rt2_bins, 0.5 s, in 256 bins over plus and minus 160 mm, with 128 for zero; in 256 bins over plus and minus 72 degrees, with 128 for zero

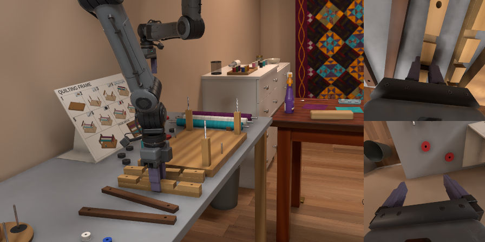R 380 -430 1036, 0 0 -100, 0 100 0, 94. L -68 327 819, -1 0 -100, 4 -100 0, 24. Base. Camera -554 1149 1262, 42 -87 -26, -90 -42 -6

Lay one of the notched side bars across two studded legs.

0 128 128 128 128 128 128 0 130 113 186 128 128 128 255 128 128 128
